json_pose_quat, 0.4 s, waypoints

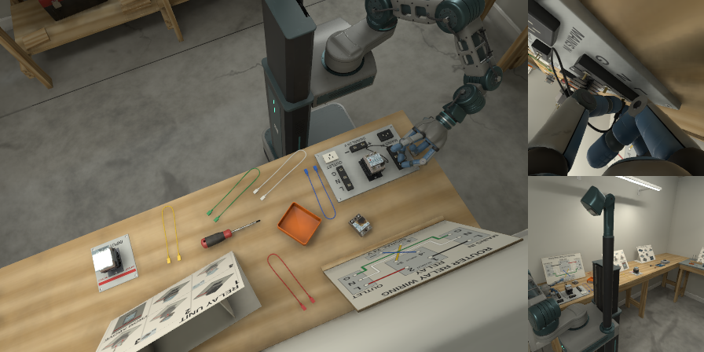R 62 -438 900, -81 -21 -55, 15 -98 15, 0, tips 0 -3 154, -24 0 98, 0 16 158, -126 0 136. Base. Camera -473 -756 1996, 8 38 -92, 93 -37 -7
{"arm": {"position": [0.062, -0.438, 0.900], "rotation": [0.101, 0.881, 0.031, -0.461], "gripper": 0.000, "thumb": [0.000, -0.003, 0.154], "index": [-0.024, 0.000, 0.098], "middle": [0.000, 0.016, 0.158], "ring": [-0.126, 0.000, 0.136]}, "base": [0.000, 0.000, 0.000]}

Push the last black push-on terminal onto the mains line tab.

{"arm": {"position": [0.062, -0.438, 0.902], "rotation": [0.095, 0.882, 0.035, -0.460], "gripper": 0.003, "thumb": [0.000, -0.023, 0.163], "index": [-0.024, 0.000, 0.100], "middle": [0.000, 0.001, 0.150]}}
